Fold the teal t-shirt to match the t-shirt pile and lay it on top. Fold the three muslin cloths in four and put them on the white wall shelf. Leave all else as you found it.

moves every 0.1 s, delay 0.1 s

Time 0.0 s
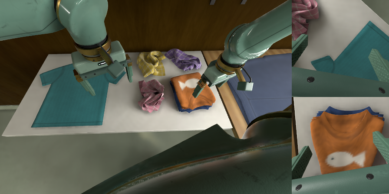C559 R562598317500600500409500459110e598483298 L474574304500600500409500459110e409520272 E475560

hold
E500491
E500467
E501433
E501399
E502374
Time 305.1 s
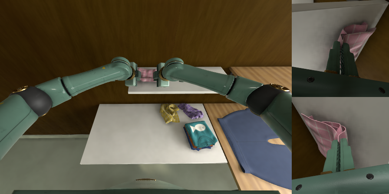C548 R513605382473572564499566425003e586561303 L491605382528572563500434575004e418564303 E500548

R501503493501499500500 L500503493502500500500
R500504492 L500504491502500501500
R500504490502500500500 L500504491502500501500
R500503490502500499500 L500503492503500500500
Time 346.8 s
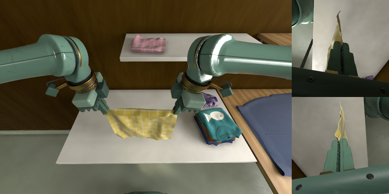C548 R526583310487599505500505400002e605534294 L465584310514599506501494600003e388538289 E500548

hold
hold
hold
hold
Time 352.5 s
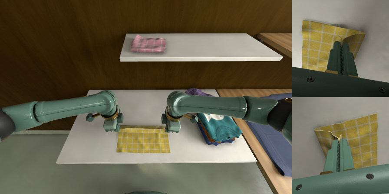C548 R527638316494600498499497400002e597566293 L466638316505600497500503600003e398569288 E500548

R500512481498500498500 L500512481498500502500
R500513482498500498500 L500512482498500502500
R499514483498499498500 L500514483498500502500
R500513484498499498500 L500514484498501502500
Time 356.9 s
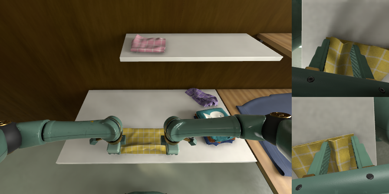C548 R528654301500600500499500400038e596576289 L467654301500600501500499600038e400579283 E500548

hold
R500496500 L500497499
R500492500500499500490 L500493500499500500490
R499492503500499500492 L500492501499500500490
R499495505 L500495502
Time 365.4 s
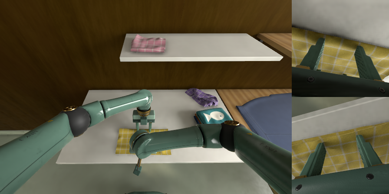C548 R497653300500598522400499501055e569588289 L498652324500596471600500500055e444579297 E500548

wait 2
R500500500
R500501500 L500501499
R500503500 L500503499
R500504500 L500505499
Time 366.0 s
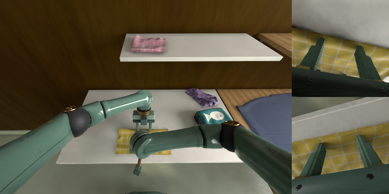C548 R497653300500598522400499501056e569589289 L498653324500596471600500500055e444579296 E500548

R500505500 L500505499
R500504500
hold
R500503500
L500503499
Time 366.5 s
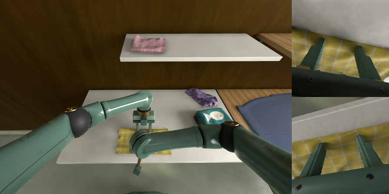C548 R497653300500598522400500501056e569589289 L498653324500596471600500500055e445579297 E500548

hold
hold
R500503500500500500495 L499503499500500500496
R500502500
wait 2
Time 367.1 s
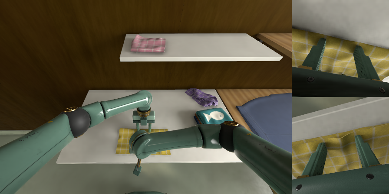C548 R497653300500597522400500501051e569589289 L498653324501596471600499500051e444579297 E500548

R501503500500500500495 L500503499500500501495
hold
hold
L499503499
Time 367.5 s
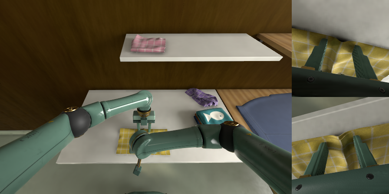C548 R497653300500597522400500501046e569589289 L499653324500596471600500500046e445579297 E500548

R500503500500500500495 L499503499500500500495
hold
hold
hold
R501503500500500500495 L499503499499500501495
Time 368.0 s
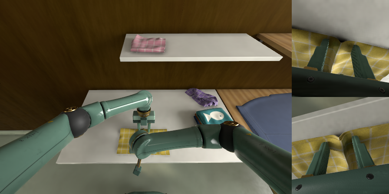C548 R497653300500597522400500501041e569589289 L499653324501596472600499500041e444579297 E500548

hold
L499504499
hold
R500503500500500500495 L499503499500500500495
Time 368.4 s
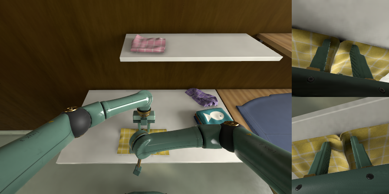C548 R497653300500597523400500501037e569589289 L499653324500596471600500499037e445579297 E500548

hold
hold
hold
R501502500500500500495 L499503499500500501495
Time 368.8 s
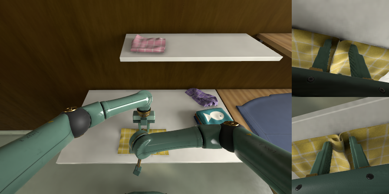C548 R497653300500597523400500501032e569589289 L499653324501596471600499499032e444579297 E500548

hold
R500503500
L499504499
R500503500500500500495 L499504499500500500495
L499503499
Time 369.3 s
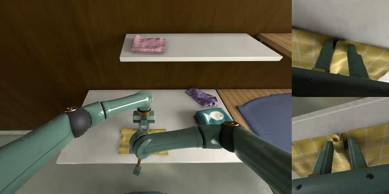C548 R497653300500597523400500501023e569589289 L499653324500596471600500499023e444579297 E500548

hold
hold
R501503500500500500495 L499504499500500501495
hold
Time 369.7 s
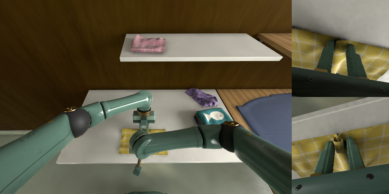C548 R497653300500597523400500501018e569589289 L499653324500596471600499499018e444579297 E500548

L499503499
hold
R500503500499500500494 L499503499499500500495
hold
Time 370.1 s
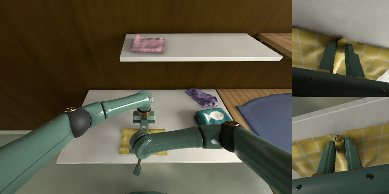C548 R497653300500597523400500500013e569589289 L499653324500596471600500499014e445579297 E500548

hold
hold
R501503500500500500496 L499504499500500500495
hold
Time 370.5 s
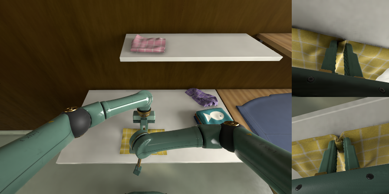C548 R497653300500597522400499500012e569589289 L499653324500596471600499499011e445580297 E500548

hold
L499503500
R501503500500500500494 L499503500500500501496
hold
R501503500500501500494 L498504499
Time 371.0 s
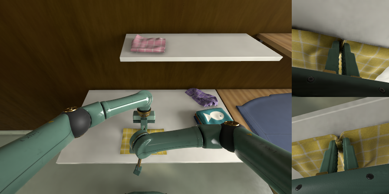C548 R497653300499597522400499500011e569589289 L499653324500596471600500499006e445579297 E500548

R501503500500501500494
R500503500500500499495 L498503500
hold
hold
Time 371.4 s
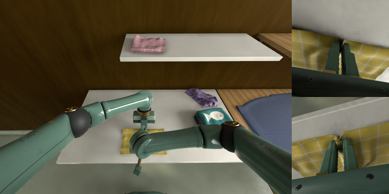C548 R497653300500597523400500501011e569589289 L499653324500596471600500499006e445579297 E500548

L498504499
hold
hold
L498503500
hold
hold
L499504500
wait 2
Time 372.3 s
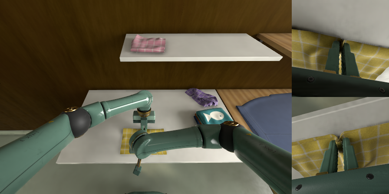C548 R497653300500597523400500501011e569589289 L499653324500596471600500499006e445579297 E500548

L498503500
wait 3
L499504500
hold
hold
R501504500
L498503500
R501503500
hold
hold
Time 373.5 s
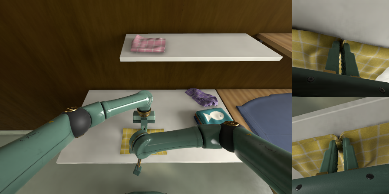C548 R497653300500597523400500501011e569589289 L499653324500596471600500499006e445579297 E500548

hold
L499504499
hold
hold
L499503500
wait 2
L498504500500500500490
hold
L498503500
hold
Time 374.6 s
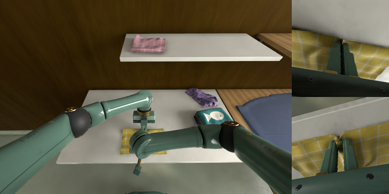C548 R497653300500597523400500501011e569589289 L499653324500596471600499499003e445580297 E500548

hold
R501504500
L498504500
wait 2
R501502500 L498503500
R501501500 L498502499
R500498500 L498498500
R500494500 L499495500
R500490499 L500490500
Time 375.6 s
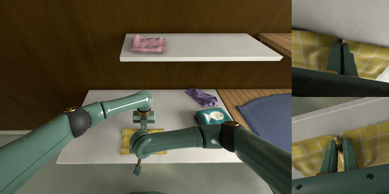C548 R497652300500597522400500501011e569588289 L498653324500596471600500499003e444579296 E500548

R500487499 L500487499
R500485500 L500484500
R500482500 L500481500
R500478500 L500478500
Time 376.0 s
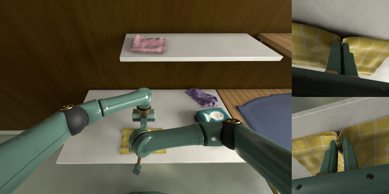C548 R497647300500597523400500500011e569586291 L498647324500596471600500499003e441577298 E500548

R500476500 L500476500
R500479499 L500479500
R501483500 L500482499499499500500
R501484500500499500500 L500484499499498500500
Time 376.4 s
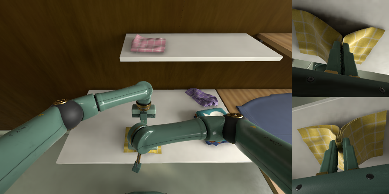C548 R497638300500597523400500500011e570582294 L498638324500596471600500499003e439573300 E500548

R501482500500498500500 L498482500500497500500
R502478499500496500500 L497477500500495500500
R504474500500494500500 L496473500500494500500
R505474500500492499500 L496474500499493500500
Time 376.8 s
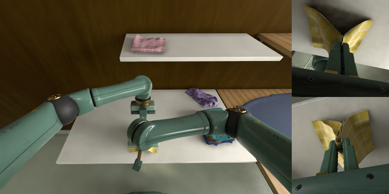C548 R498630300499597523400499496011e571576297 L497630324502596471600500505003e434568302 E500548

R505478499500491499500 L496478499499491500500
R506482500500489499500 L495483499499488500500
R506486501500486499500 L495485499500485499500
R507489502500484499500 L494488499500484499500
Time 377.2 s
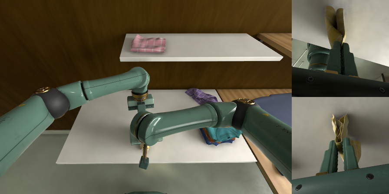C548 R500621300496597523402500482011e574571300 L495621323506596471598500519003e429564303 E500548

R508490502501484499500 L494490499500484499500
R508490502501484499500 L495490498500484499500
R508490503501484499500 L495490498501483499500
R508490503501484499500e512499497 L495490498501483499500
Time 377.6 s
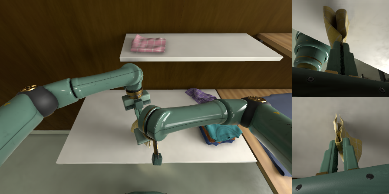C548 R503617301492597523409502459011e580569299 L493617323514596474591498541003e421562302 E500548

R508490503502484498500e512499497 L495490498501484498500
R507490504502484498500e510497498 L495489498502484498500
R506489505502484498500e509495499 L495489498503484498500
R506488505503485498500 L495489498503484498500
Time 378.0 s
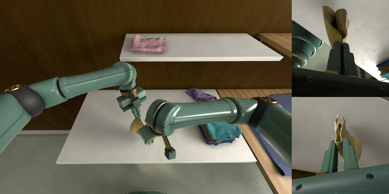C548 R506613303489597523421505439011e585568298 L491612322522596480579495561003e413560300 E500548

R507488506503485498500 L496489498503484498500
R506489506503484498500 L496488498503484498500
R506489507503484498500 L496488498503484498500
R506488507503485498500 L497488497503484498500
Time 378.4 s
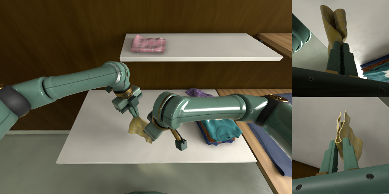C548 R509608306486596524437510423011e588566298 L490608321528596490563490577003e407558298 E500548

R505488508503485498500 L498488497503484499500
R505488508503484498500 L498489498503484499500
R504488508504484499500e508501496 L499489498503484499500
R504488508504485500500 L499488498504484499500
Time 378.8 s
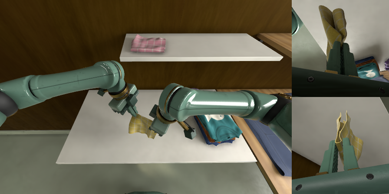C548 R511603309483595525457515411011e592565297 L489603320531595501543485589003e403555297 E500548

R504489509504485500500 L499487497504484499500
R504488510504484499500 L500488497504484499500
R503488510504485499500 L500488497503485499500
R502488511504485500500 L500488498503485499500
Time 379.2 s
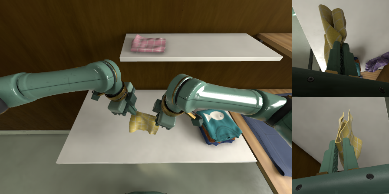C548 R512598313478594526478521405011e595564295 L489598319531594513521479595003e401551297 E500548

R502488511504485500500 L499488498503485499500
R502490509503487500500 L500490498503488499500
R502493506502491500500 L500492498502491500500
R501496503 L500496499501495500500
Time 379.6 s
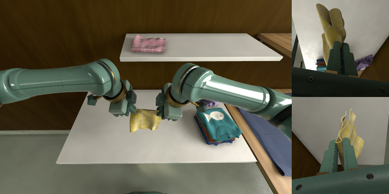C548 R513594317473593525497525403011e597564294 L489594318529593523503475597003e401547298 E500548

hold
hold
hold
hold
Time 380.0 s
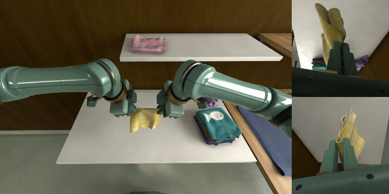C548 R513593318472593525499526403011e597564294 L489593318528593524500475597003e401547298 E500548

hold
hold
hold
hold
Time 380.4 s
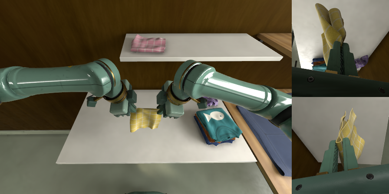C548 R513593318472593525499526403011e597564294 L489593318528593524500475597003e401547298 E500548

hold
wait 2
L500499499
R500496499 L500496499e500493500
R500492499e502485500 L500491499e500486499
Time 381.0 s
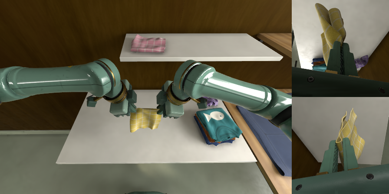C548 R513593318472593525499526403011e597563294 L489593318528593524500475597003e401546298 E500548

R500486499501499500500e503475499 L500486499e500482497
R500482499e503471498 L500482499e500479496
R501478499500500500500e502469497 L500479499501500500500e500476496
R501474500e502466498 L499474500e500472496
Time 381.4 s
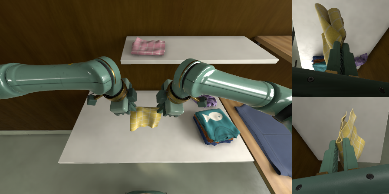C548 R513592319472593526499526404011e598557296 L489593319528593524500475597003e401543298 E500548

R500475500e501468498 L499474500e500473496
R500478500e501472497 L500478499e501477496
R500478499e501473496 L500479499e501477496
R500477499e501473496 L500478499e501476496
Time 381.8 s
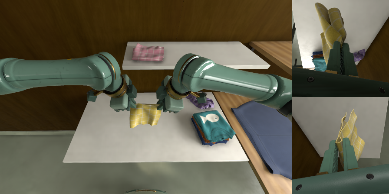C548 R513591322473593525499526403011e599553297 L489591322528593525500474597003e402541299 E500548

R500477499e500473497 L499477500e500476496
R501479500e501475497 L499479500e501478497
R500482500e501478497 L500482500e501480497
R500481500e500477497 L500481499e501479497
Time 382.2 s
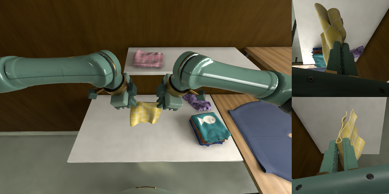C548 R513591324473593525499526403011e599552298 L489591324528593525500474597003e402540300 E500548

R500480499e500476497 L500479499e501478497
R500479499e500476497 L500479499e501478497
R501479499e500476497 L500479500e501478497
R501477500e500474498 L500477500e501476497
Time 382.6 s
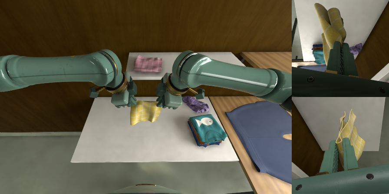C548 R513591326473593525499526403011e599550299 L489592326528593525500474597003e402540300 E500548

R500478500e500475498 L499478500e500477498
R500479500e500477498 L499479500e500479498
R500481500e500478498 L499481500e501480498
R500480500e500477498 L500480499e501479498
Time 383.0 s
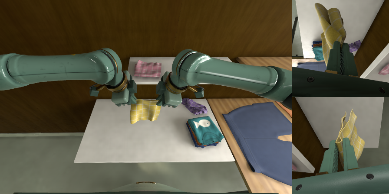C548 R513591327472593525499526403011e599549299 L489591328528593525500474597003e402539301 E500548

R501479499e500476498 L500479499e501478498
R501478499e500476498 L500478499e501478498
R500477500e500474499 L500477500e501476499
R500479500e500475499 L500479500e501478499
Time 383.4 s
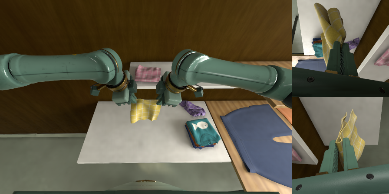C548 R513592329473593525499526403011e599548300 L489592328528593525500474597003e402539301 E500548

R500479500e500476499 L499479500e500478499
R500479499e500477499 L499479500e500479499
R500480499e500477499 L499480500e500479499
R500482499e500477499 L500482499e501480499
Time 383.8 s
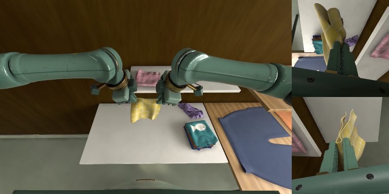C548 R513591329473593525499526403011e599547300 L489592329528593525500474597003e402539301 E500548

R501485500e500479499 L500485499e501482499
R501489500e501484499 L500489499e501487500
R500494499e500491500 L500494500e500493500
Re500495500
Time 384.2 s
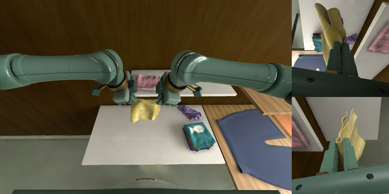C548 R513593330473593525499526403011e599547300 L489593330528593525500474597003e402540302 E500548

hold
hold
hold
R501499500
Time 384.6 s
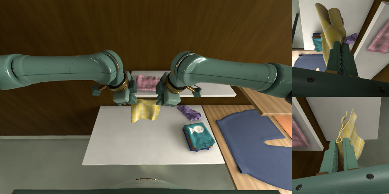C548 R513594330473593525499526403011e599547300 L489594330528593525500474597003e403540302 E500548

B500499500
B500493500
B500482500
B501472500
